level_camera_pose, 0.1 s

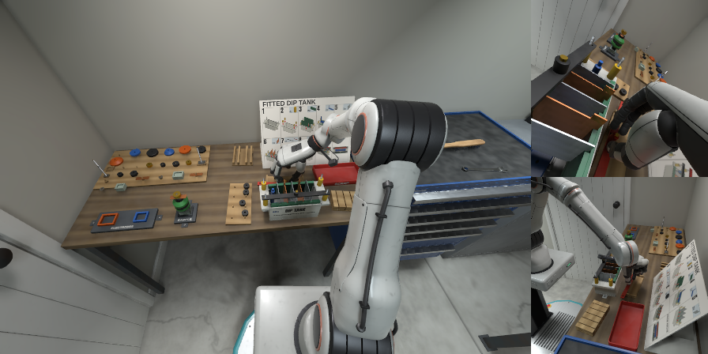R 88 663 569, -7 100 -1, -100 -7 3, 21, tips 21 45 176, 34 88 178, 9 88 178, -14 57 94, -30 55 85. Base. Camera 710, 0 75 66, 100 0 0
R522666392493600499400493503021t500500500i500500500m500500500r500500500l500500500 B500500500

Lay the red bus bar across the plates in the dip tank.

R522667392493600500400493503013t500504500i500496500m500495500
